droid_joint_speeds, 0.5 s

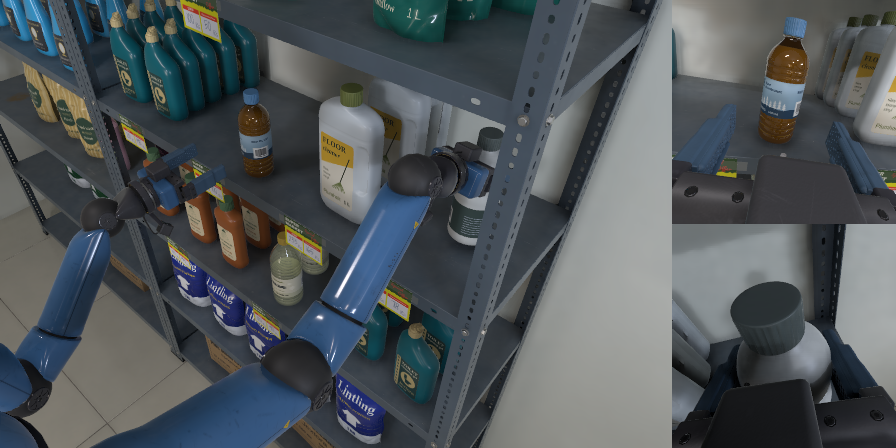R joints -4 58 69 -10 -58 9, 891 -192 1418, 93 -8 -35, -9 -100 0, 76. L joints 16 8 123 34 -40 -25, 639 291 1336, 99 -9 9, -9 -100 0, 94. Torso joints 830. Camera 153 -483 1944, 57 49 -66, 66 -75 0

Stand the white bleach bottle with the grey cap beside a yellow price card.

[0.00, 0.00, 0.01, 0.00, -0.01, 0.00, 0.30, 0.00, 0.00, 0.00, 0.00, 0.00, 0.00, 0.00, 0.000]
